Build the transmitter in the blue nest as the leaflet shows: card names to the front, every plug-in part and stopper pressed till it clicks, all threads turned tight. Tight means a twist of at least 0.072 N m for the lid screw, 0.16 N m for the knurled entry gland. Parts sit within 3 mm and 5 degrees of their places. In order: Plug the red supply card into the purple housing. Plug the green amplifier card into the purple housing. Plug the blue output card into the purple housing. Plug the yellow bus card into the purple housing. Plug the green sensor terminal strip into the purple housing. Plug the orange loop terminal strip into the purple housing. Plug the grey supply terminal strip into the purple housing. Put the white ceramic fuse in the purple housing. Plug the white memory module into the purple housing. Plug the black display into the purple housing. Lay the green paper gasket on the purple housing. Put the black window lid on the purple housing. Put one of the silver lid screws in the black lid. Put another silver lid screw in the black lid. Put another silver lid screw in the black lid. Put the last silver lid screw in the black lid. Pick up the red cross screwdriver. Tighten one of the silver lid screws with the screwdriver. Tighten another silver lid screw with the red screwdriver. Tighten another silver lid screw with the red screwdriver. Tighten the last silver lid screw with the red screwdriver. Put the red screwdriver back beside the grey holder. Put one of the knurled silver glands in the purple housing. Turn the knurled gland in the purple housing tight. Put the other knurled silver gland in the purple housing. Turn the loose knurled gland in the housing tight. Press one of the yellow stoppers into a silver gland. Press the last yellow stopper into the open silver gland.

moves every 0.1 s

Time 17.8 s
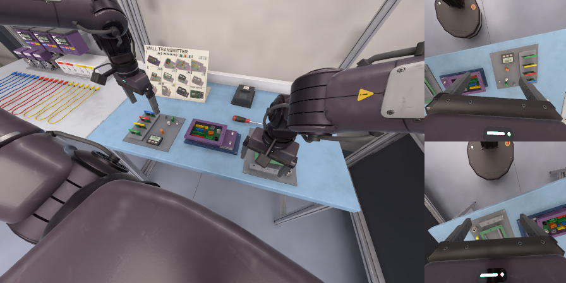C553 R540603305500600500415500552110e568488245 L439588357500600500415500552110e406501290 E531553

R500499498 L500499498
R500497498 L500497498
R500491499e499492502 L500490498e501492502
R501483499e499484502 L501482498e501483503
R501476498e500479501 L501476498e502478502
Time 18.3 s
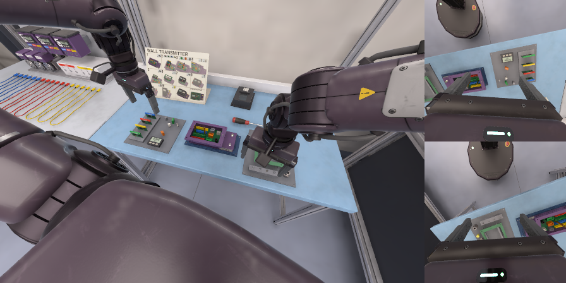C553 R540602304500600500415500552110e568489244 L439588357500600500415500552110e406502290 E531553

R500474498e500479499 L500474498e502478501
R500476498e499480500 L500475499e502479501
R500480499e499481502 L500479499e501481503
R500481499e499482503 L500481498e501481503
R501481499e500481503 L500481498e501480502
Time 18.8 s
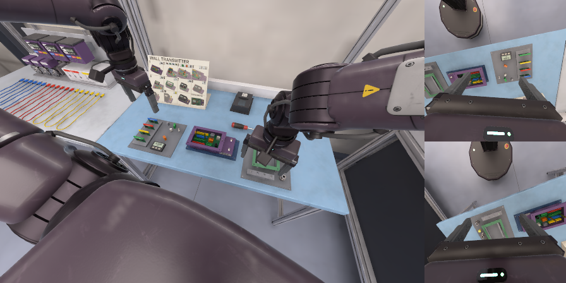C553 R539601305500600500415500552110e568489244 L439587357500600500415500552110e406501290 E531553

R501481498e500481503 L501481498e501480503
R500485498e499482505 L501484498e499482504
R500492498e499490505 L500491498e499490504
Le500497503
hold
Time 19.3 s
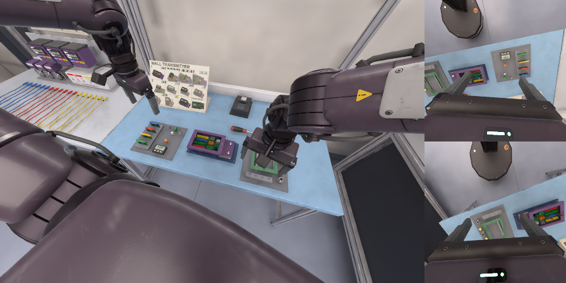C553 R540603305500600500415500552110e568488245 L439589357500600500415500552110e406501290 E531553

hold
hold
hold
L501499498 B503500504
B509501512
B517503523
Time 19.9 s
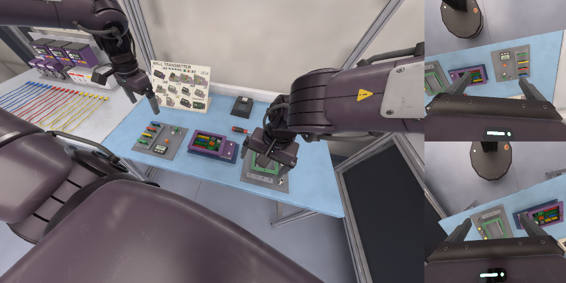C553 R540603305500600500415500552110e568488246 L439588357500600500415500552110e406501292 E531553

B524505534
B531506543
B537507550
B541508557
B545509563
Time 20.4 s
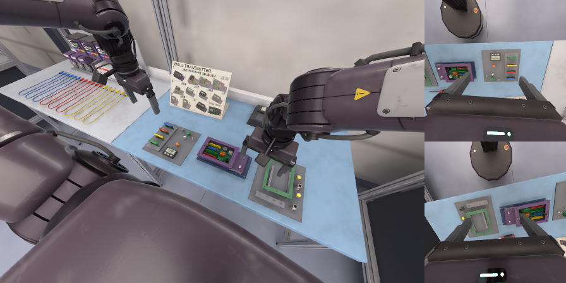C553 R539603305500600500415500552110e568489245 L439589357500600500415500552110e406501291 E531553

B548510567
B549511569
B550511570
B549510568
B548510566
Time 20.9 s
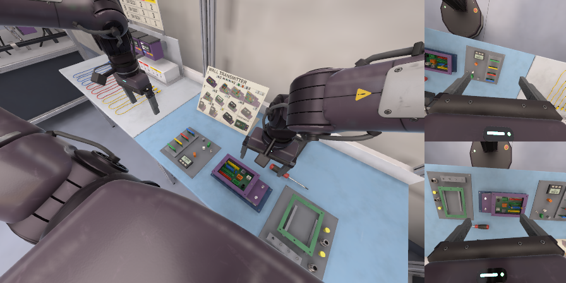C553 R539603305500600500415500552110e568488249 L438589357500600500415500552110e405501291 E531553

B545509563
B541508557
B536507550
B530506542
B523504533
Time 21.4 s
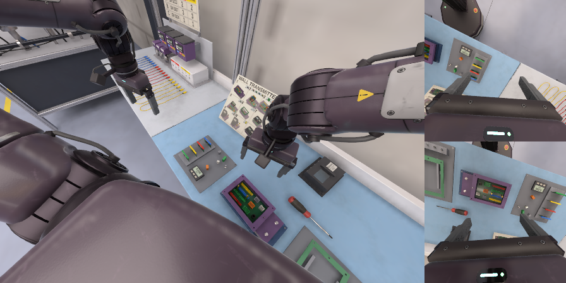C554 R539603304500600500415500552110e568488244 L438589356500600500415500552110e405501289 E531553

B516503523
B509501513
hold
hold
hold
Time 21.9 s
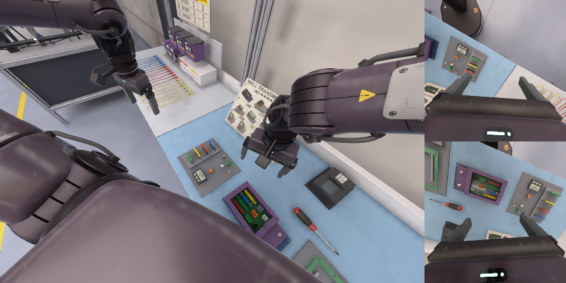C553 R539603304500600500415500552110e568488244 L439588356500600500415500552110e405501290 E531553

hold
hold
E499500
E484504
E455510
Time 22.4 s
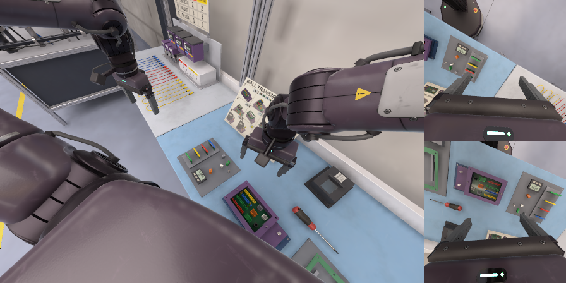C554 R538603305500600499414500551110e568488246 L437589356500600499414500551110e405501289 E531553

E424517
E403521
E401522
E419518
hold
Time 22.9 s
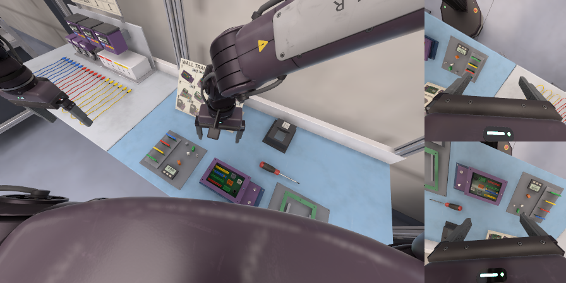C559 R503602316500600500400500508110e556487276 L390587317500600500400500508110e390499243 E505559

hold
hold
hold
hold
hold
hold
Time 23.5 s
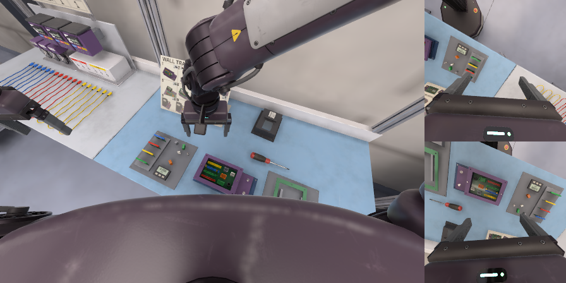C560 R497601316500600500400500500110e553487280 L384587308500600500400500500110e390499234 E500560

R512502499500504500500
R525505499500509500500
R537507500500514500500
R545509500500517500500e536507509
R550511500500519500500e550516515
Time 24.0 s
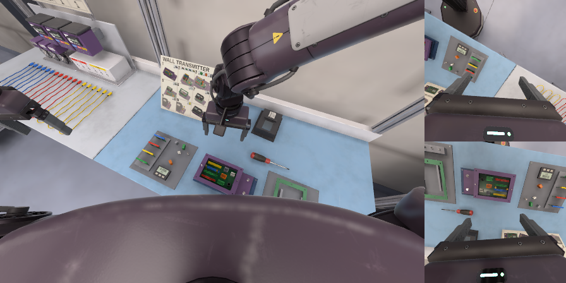C560 R514605316500600500403500523110e564488282 L384587308500600500400500500110e390499234 E500560

R552512501500520500500e555523514
R553512501500520500500e557527509
R552511500500520499500e556530504
R552511500501521499500e555534499
R553511500501521499500e554538493
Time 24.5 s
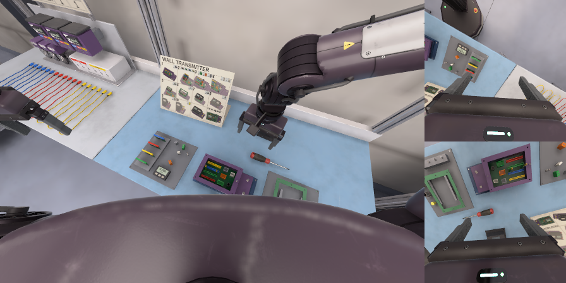C560 R542612317500600500419500559110e596503284 L383587308500600500400500500110e390499234 E500560

R553512500500520499500e551542487
R553512501500520500500e546542481
R550511502500520500500e536533477
R545509501500518499500
R536507501501514499500
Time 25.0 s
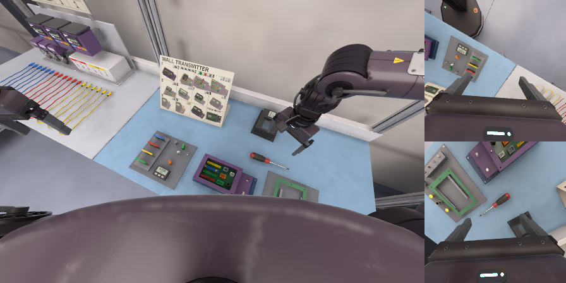C560 R566617318499600499443500582110e619522273 L383586308500600500400500500110e389499234 E500560

R526505501501510499500
R514502499500505499500
hold
hold
R500500500
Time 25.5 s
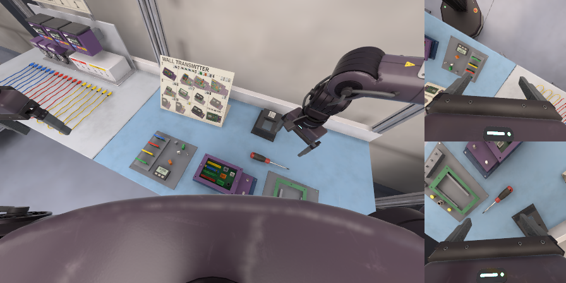C560 R573619318500600500451500587110e622525269 L383586308500600500400500500110e390499234 E500560

hold
L500500498
L499502497501501499500
L496505497502501498500
L494509496502502496500e489512495
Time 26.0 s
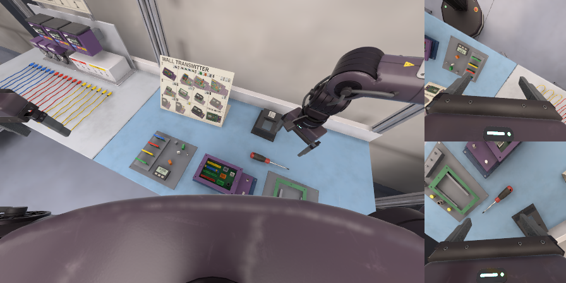C560 R573619318500600500451500587110e622525269 L382588308502600501400502502110e388500233 E500560

L493513496503503495500e486518494
L493518496504504495500e485522492
L495522496504506494500e483526492
L498526497505508493500e482530494
L502532499505509492500e482534496
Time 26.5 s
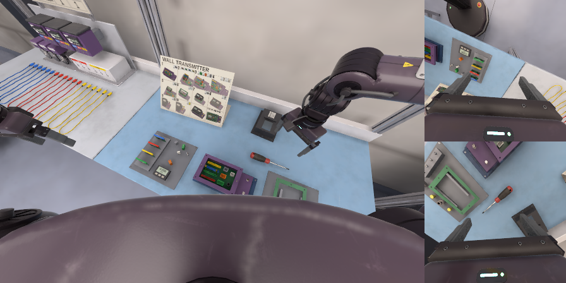C560 R573619318500600500451500587110e622525269 L380601307515598508402514514110e380513228 E500560

L508536501505511492500e483537500
L514539505505514492500e483541505
L521541508506517492500e484545509
L529542511506519493500e487545515
L535540514506522495500e490542522
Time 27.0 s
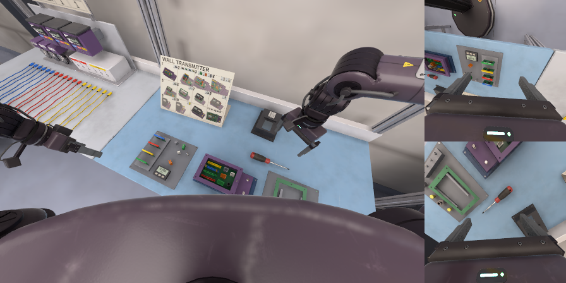C560 R573619318500600500451500587110e623525269 L391623311533594510414526545110e372535231 E500560

L540538516506525496500e492539528
L544534519507527497500e497534535
L545530519507529499500e500531537
L543526518507530502500e503526540
L540521517507530504500e506517543
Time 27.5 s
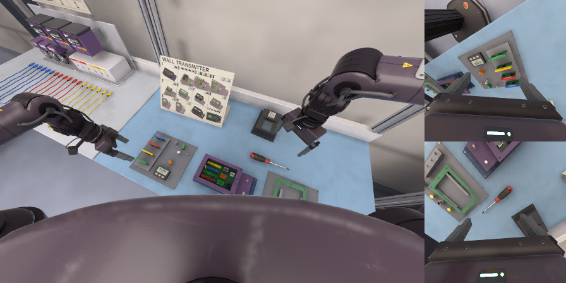C560 R573619318500600500450500587110e622525269 L411640320539592502447521582110e371554249 E500560

L535516518508531505500e509507545
R501499498 L529512517508531507500e512503544
L522509515507529509500e513498540
L516507515506527510500e515494537
L509503516506525510500e516490535
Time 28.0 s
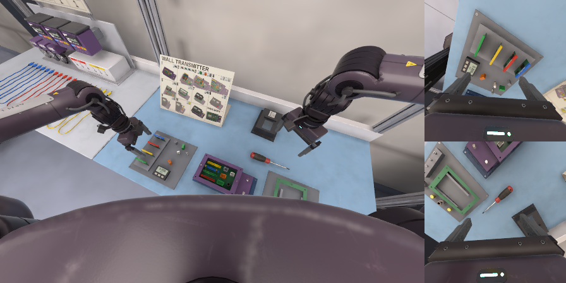C560 R573619318500600500450500587110e622526268 L426647331523597495504504600110e377554271 E500560

L504500514506523510500e515486531
Re499500502 L500499513505520510500e515486525
L497498512504517510500e514487522
L496495511504514509500e512489517
L496495509503511507500e511491514
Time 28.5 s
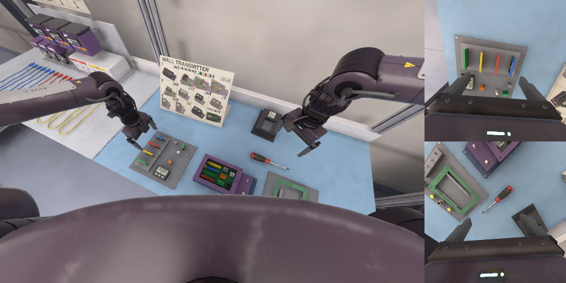C560 R573619318500600500450500587110e622526268 L425646338504600499537500593110e383547283 E500560

L496497505502507505500e507494509
L497498503501504503500
hold
hold
hold
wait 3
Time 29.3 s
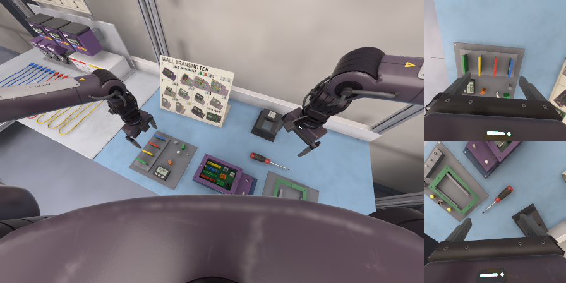C560 R573619318500600500451500587110e622525268 L424646340500600500542500591110e385545285 E500560

L501498497
hold
hold
hold
L500508499500500500460
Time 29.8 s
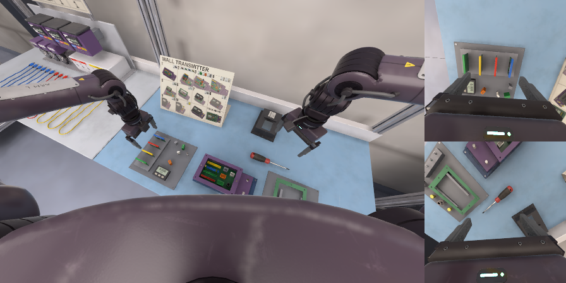C560 R573619318500600500450500587110e622525268 L425645340500600500542500591110e385545285 E500560

L500516499500500500460
L499520499500500500460
L499521499
L500518499
L500512499501500500460
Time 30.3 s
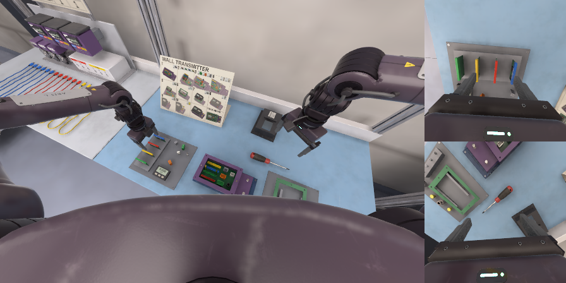C560 R573619318500600500450500587110e622525268 L424656340500600500542500591084e387549287 E500560

L500506498501500500460
L500501499501500500460
L500499499500500500460
hold
hold
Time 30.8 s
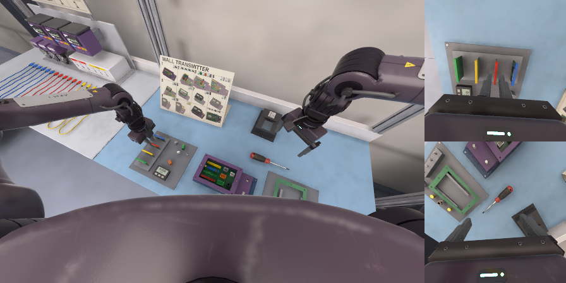C560 R573619318500600500451500587110e622526268 L424657340500600500542500591016e387550287 E500560

hold
hold
hold
L500508499
L500517500
L500519499
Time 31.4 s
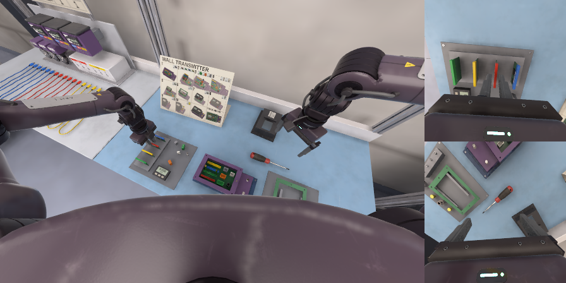C560 R573619318500600500450500587110e622525268 L424661340500600500542500591016e388552289 E500560

L500514500
L500508499
hold
hold
L500498499500499500484
